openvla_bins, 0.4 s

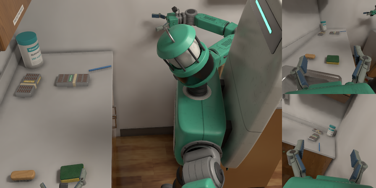R 73 -410 1669, -99 15 -5, -15 -74 66, 116. L -256 276 963, -29 -49 82, 94 -31 15, 116. Base. Camera 1061, 0 -75 -66

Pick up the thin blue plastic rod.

89 157 143 123 135 91 255 128 128 128 128 128 128 255 128 128 128
